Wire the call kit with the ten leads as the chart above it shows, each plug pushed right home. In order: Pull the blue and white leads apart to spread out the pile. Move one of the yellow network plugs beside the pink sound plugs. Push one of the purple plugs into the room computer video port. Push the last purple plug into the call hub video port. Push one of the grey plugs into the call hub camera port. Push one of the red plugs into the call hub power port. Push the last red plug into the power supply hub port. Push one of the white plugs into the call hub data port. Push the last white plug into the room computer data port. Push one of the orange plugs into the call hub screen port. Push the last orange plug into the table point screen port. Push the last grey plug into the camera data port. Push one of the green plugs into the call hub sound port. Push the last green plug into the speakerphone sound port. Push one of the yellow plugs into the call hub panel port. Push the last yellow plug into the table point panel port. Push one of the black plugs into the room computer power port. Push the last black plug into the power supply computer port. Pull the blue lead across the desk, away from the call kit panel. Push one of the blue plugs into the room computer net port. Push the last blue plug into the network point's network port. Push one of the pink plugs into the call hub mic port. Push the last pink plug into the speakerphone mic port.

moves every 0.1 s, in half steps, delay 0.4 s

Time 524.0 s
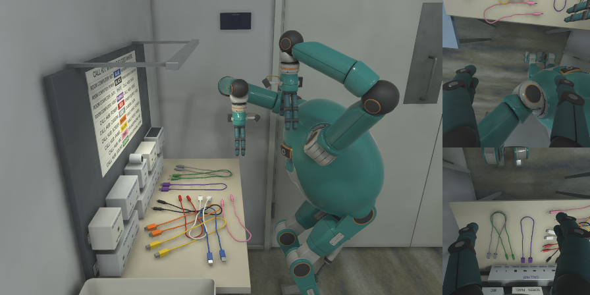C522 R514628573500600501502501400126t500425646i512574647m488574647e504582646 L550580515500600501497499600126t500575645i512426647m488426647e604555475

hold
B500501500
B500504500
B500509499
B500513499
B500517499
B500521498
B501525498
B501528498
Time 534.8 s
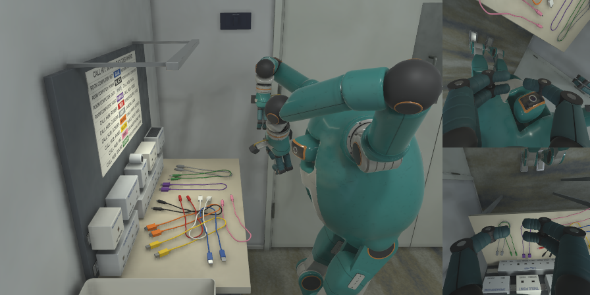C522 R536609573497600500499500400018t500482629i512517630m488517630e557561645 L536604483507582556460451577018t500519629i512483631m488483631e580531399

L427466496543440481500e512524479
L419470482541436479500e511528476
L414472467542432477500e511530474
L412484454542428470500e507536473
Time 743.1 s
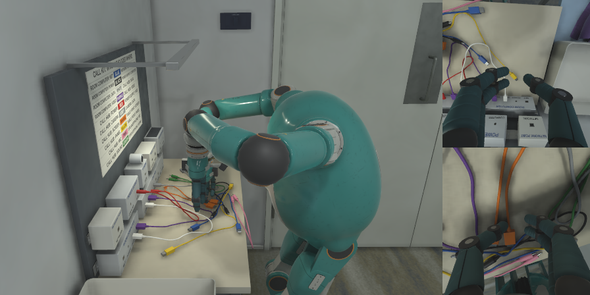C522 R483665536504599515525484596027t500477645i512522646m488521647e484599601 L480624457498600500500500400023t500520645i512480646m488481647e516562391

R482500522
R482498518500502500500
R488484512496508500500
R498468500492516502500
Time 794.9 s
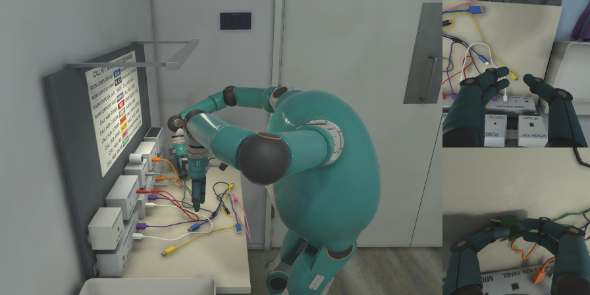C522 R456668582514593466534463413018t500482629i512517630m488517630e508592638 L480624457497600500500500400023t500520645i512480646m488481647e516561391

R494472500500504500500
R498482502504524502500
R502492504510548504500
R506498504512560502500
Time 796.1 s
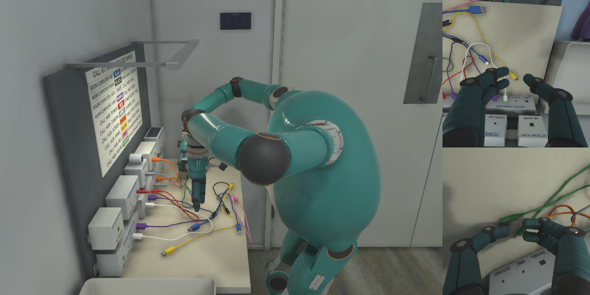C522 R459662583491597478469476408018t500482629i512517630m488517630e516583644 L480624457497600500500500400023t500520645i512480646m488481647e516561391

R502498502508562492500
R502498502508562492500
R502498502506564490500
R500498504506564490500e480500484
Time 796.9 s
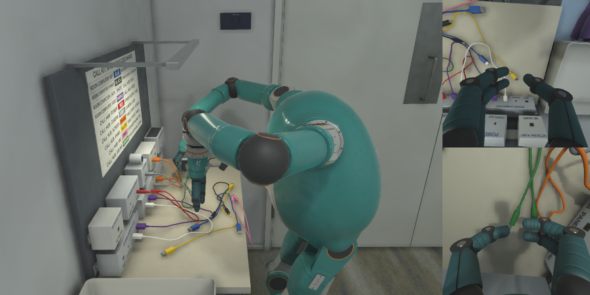C522 R460661585492600502405493470018t500482629i512517630m488517630e510583640 L480624457497600500500500400023t500520645i512480646m488481647e516561391

R500500500500514498500
hold
hold
hold
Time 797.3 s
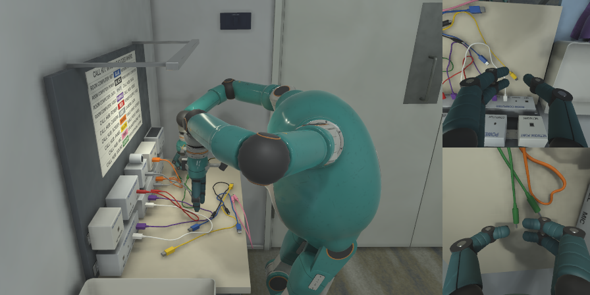C522 R460661586501600506401500512018t500482629i512517630m488517630e507583637 L480624457497600500500500400023t500520645i512480646m488481647e516561391

R504518490500494500500
R510534480500488500500
R510538484
R504532492
R506522496
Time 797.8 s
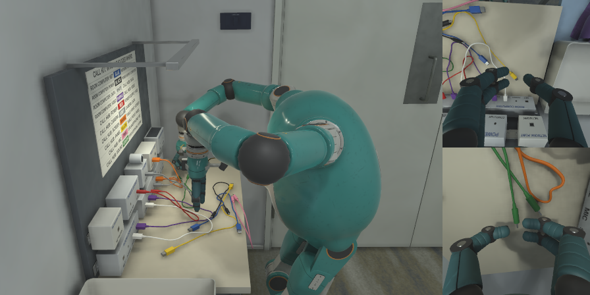C522 R460661586502600506401501515018t500482629i512517630m488517630e507584637 L480624457497600500500500400023t500520645i512480646m488481647e516561391

R512512498
R516508498
R514510500 L500500500
R508508500
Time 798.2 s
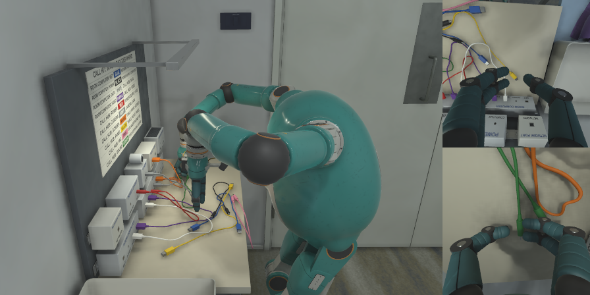C522 R462668583502600506400501510018t500482629i512517630m488517630e505588635 L480624457497600500500500400023t500520645i512480646m488481647e516561391

R502504500
Ri500500501
hold
hold
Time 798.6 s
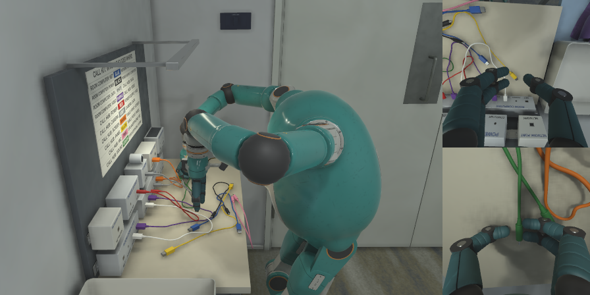C522 R464670582501600506400501510018t500482629i512517630m488517630e506589636 L480624457497600500500500400023t500520645i512480646m488481647e516561391

Rt500505500i500495500m500495500
hold
Rm500495500
Rt500503500i500496500m500495500
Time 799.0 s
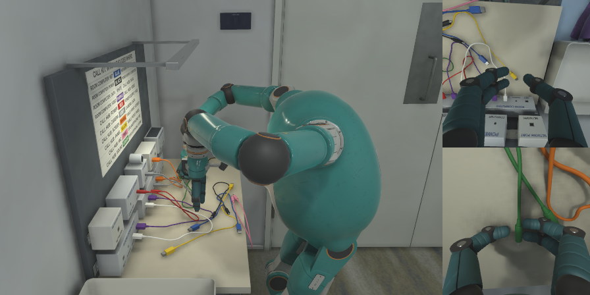C522 R465670582501600506400501510018t500482630i512517630m488517630e506589636 L480624457497600500500500400023t500520645i512480646m488481647e516561391

Rt500503500i500496501m500495500
Rt500499500i500500501m500499500
Rt500506495i500495497m500495496
Rt500514489i500489492m500488492
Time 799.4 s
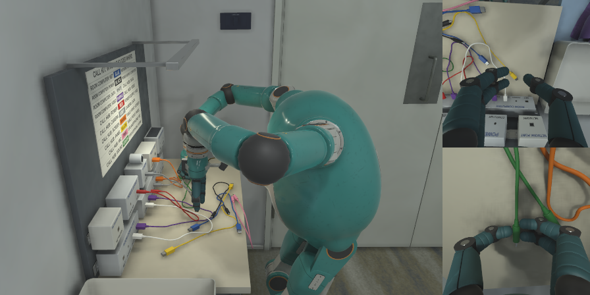C522 R465670582501600506400501510009t500486630i512512630m488512631e506589636 L480624457497600500500500400023t500520645i512480646m488481647e516561391

Rt500519485i500485489m500484489
Rt500519487i500484491m500484490
hold
Rm500484491
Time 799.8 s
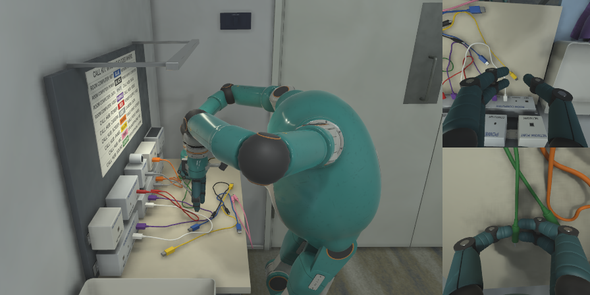C522 R465670582501600506400501510006t500487629i512510630m488510630e506589636 L480624457497600500500500400023t500520645i512480646m488481647e516561391

Ri500484490m500483490
Rt500519487
hold
R498490502500492500500e498486500
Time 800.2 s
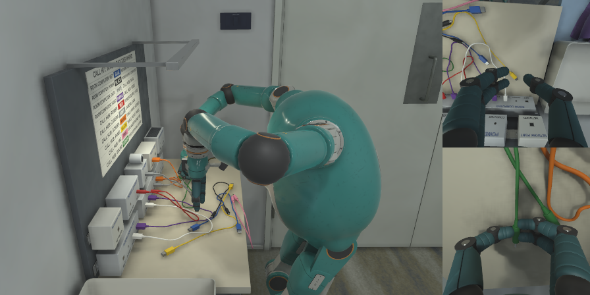C522 R465670582501600506400501510004t500489628i512510630m488510629e506589636 L480624457497600500500500400023t500520645i512480646m488481647e516561391

R496472504500478500500
R492462506502462500500
R488466508502448500500
R486474512502438500500
R482478516502434500500
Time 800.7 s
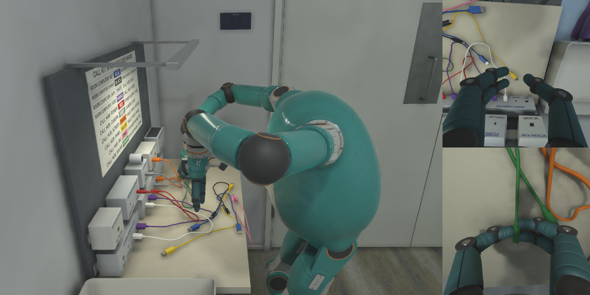C522 R464669583501600506400501505003t500489628i512510630m488510630e506588636 L480624457497600500500500400023t500520645i512480646m488481647e516561391

R482480516502434500500
R480480516502434500500
R480482518502434502500
R480484518500434502500e508484506
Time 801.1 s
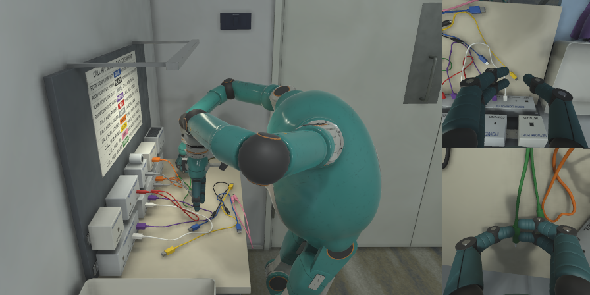C522 R462662585499600507406501466003t500489628i512510630m488510630e507583637 L480624457497600500500500400023t500520645i512480646m488481647e516561391

R478488518500434502500e508484506
R476492520502434502500
R476496520502434502500
R476500520500434502500
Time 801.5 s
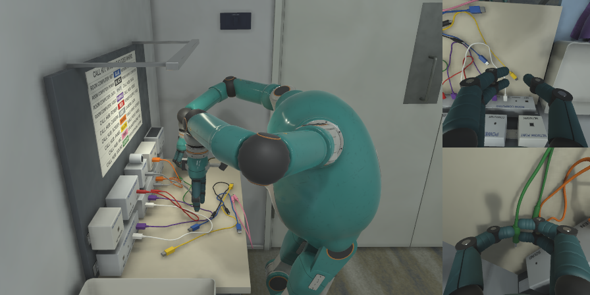C522 R457658589495600506433501426003t500489628i512510630m488510630e508581638 L480624457497600500500500400023t500520645i512480646m488481647e516561391

R472510524500442502500
R464522532500454502500
R458528534500470502500
R456528532
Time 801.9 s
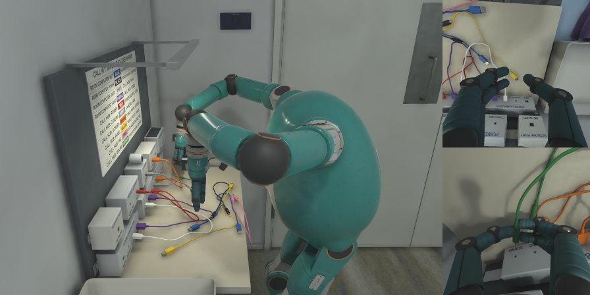C522 R452656593492600503476501403003t500489628i512510630m488510630e510579639 L480624457497600500500500400023t500520645i512480646m488481647e516561391

R468520522
R484510510
hold
hold
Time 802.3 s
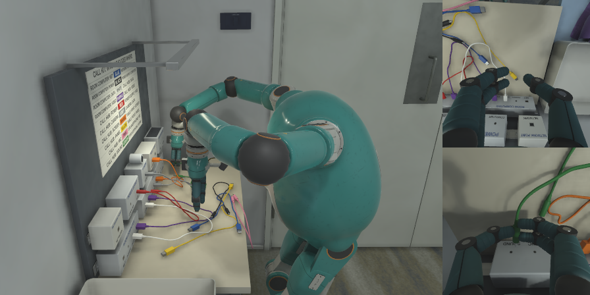C522 R444661599490600500505500400003t500489628i512510630m488510630e510581639 L480624457497600500500500400023t500520645i512480646m488481647e516561391

hold
hold
R500500502500498500500
hold
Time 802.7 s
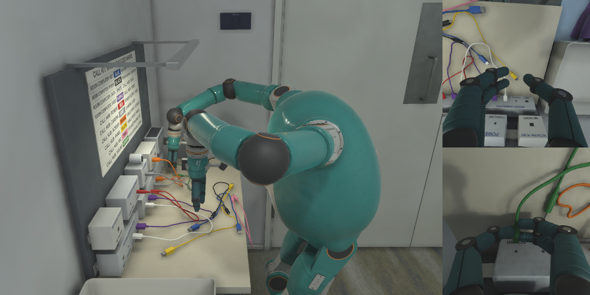C522 R441663601490600500505500400003t500489628i512510630m488510630e508583638 L480624457497600500500500400023t500520645i512480646m488481647e516561391

hold
R492498500
R484498500
R480496498
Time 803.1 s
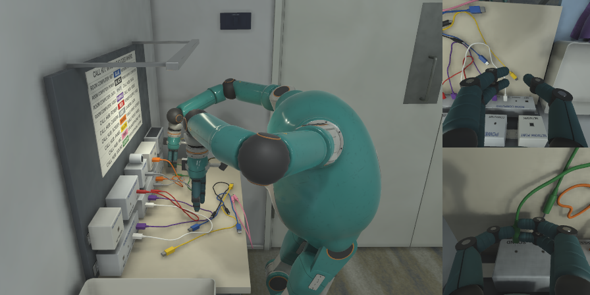C522 R441663601490600500506501400003t500489628i512510630m488510630e508583638 L480624457497600500500500400023t500520645i512480646m488481647e516561391

R482494500
R484496500
R482500500
R478498500
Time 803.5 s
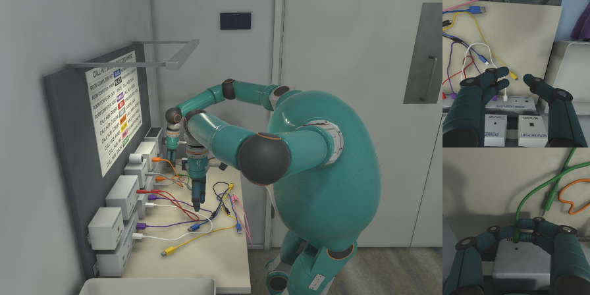C522 R439663602490600500506500400003t500489628i512510630m488510630e507584637 L480624457497600500500500400023t500520645i512480646m488481647e516561391

R478498500
R480498500
R476496502500500502500
hold
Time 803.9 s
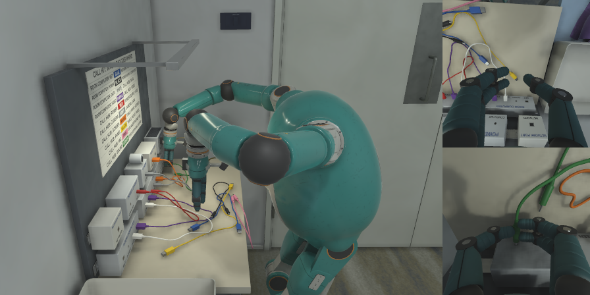C522 R436663601491600500506501400003t500489629i512510630m488510630e505585636 L480624457497600500500500400023t500520645i512480646m488481647e516561391

hold
R486500500
R486500500500500502500
hold
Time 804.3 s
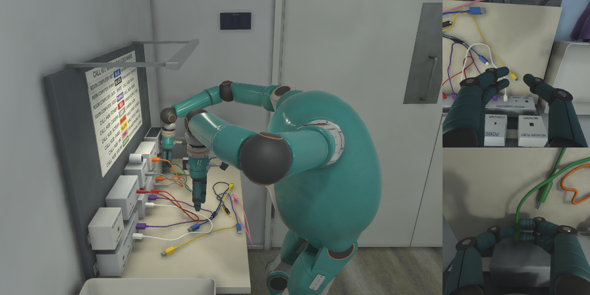C522 R435662601491600500506501400003t500490629i512510630m488510630e504585634 L480624457497600500500500400023t500520645i512480646m488481647e516561391

R490500500
R498500500e502490502
R502500500
R502500500
hold
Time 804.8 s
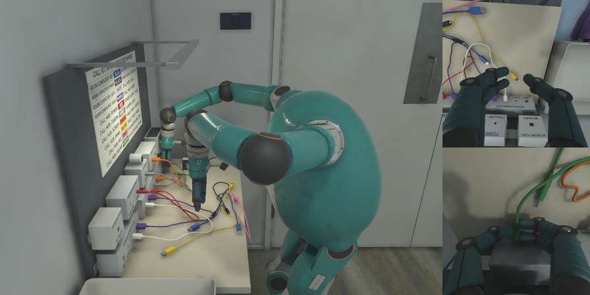C522 R434662601491600500506501400003t500490629i512510630m488510630e503585634 L480624457497600500500500400023t500520645i512480646m488481647e516561391

hold
hold
Ri500483489m500482489
Rt500514489i500487492m500487492
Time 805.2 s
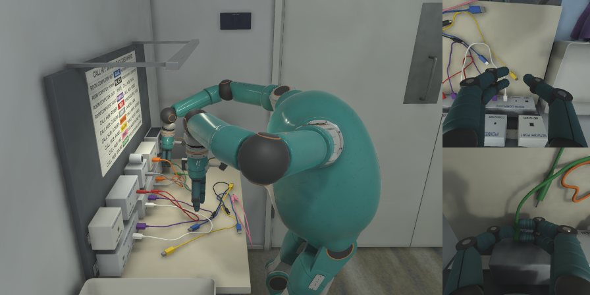C522 R434662601490600500506501400003t500489629i512510630m488510630e504584634 L480624457497600500500500400023t500520645i512480646m488481647e516561391

Rt500503496i500498497m500497497
Rt500494500i500506500m500506500
R502500502t500493501i500508501m500507500
Rt500493502i500508502m500507501
Rt500496501i500504501m500504501
Rt500499500i500501500m500501500
Ri500499500
hold
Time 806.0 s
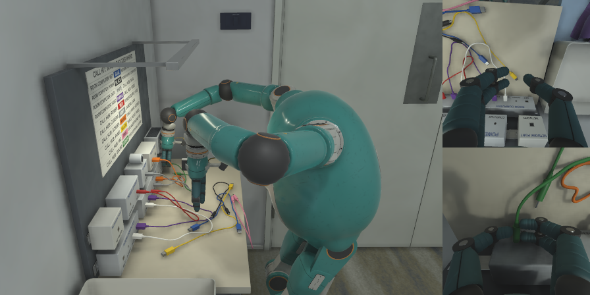C522 R435662601491600500506501400012t500485628i512514630m488514630e504584634 L480624457497600500500500400023t500520645i512480646m488481647e516561391

hold
R516472496
R532448492500502500500
R544456484500512498500
R552484478498522496500
R552496474498530494500
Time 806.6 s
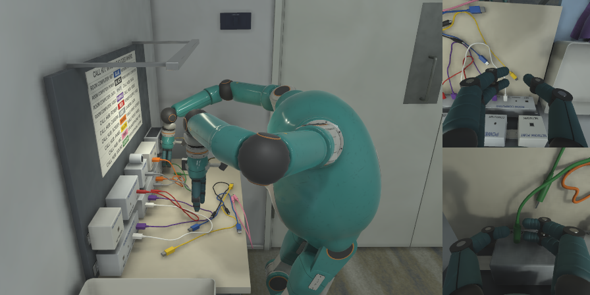C522 R435662602491600500506501400019t500482629i512517631m488517631e504584635 L480624457497600500500500400023t500520645i512480646m488481647e516561391

R550500474498534494500
R548502472498536494500
R550502474498536494500
R548502476498536494500
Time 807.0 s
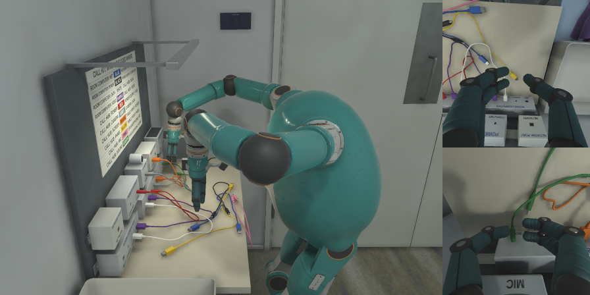C522 R444655598491600501498501400019t500482629i512517631m488517630e509579638 L480624457497600500500500400023t500520645i512480646m488481647e516561391

R548506476498536494500
R546514474498536494500e500498500
R540526476498534494500
R534542478498528494500
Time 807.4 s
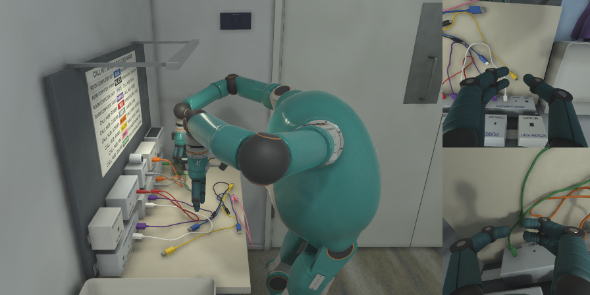C522 R454655593495600501472500404019t500482629i512517631m488517630e511578640 L480624457497600500500500400023t500520645i512480646m488481647e516561391

R528556482498518496500
R518556488500510498500
R510548498
R512528512
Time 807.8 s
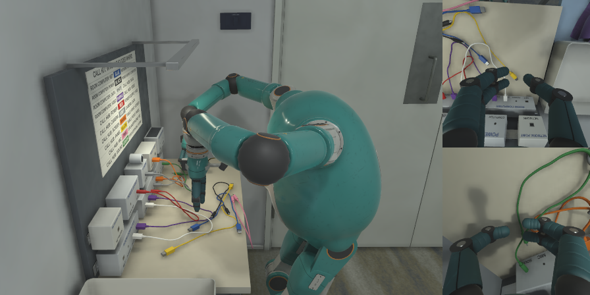C522 R464658587499600501448501415019t500482629i512517631m488517630e511578641 L480624457498600500500500400023t500520645i512480646m488481647e516561391

R518510526
R526500536
R530500540
R530500542
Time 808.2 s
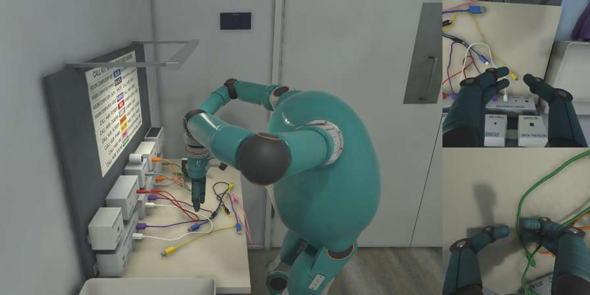C522 R468669585501600501440501420019t500482629i512517631m488517630e510584640 L480624457497600500500500400023t500520645i512480646m488481647e516561391

R530500540
R530500540
R530500540
R530500542
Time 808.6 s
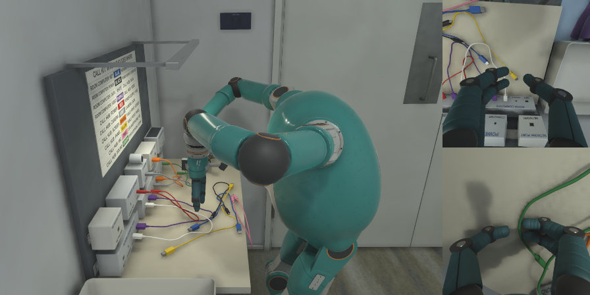C522 R473670591501600501440501420019t500482629i512517631m488517630e516583644 L480624457497600500500500400023t500520645i512480646m488481647e516561391

R528500542
R528502538
R524500532
R508492510
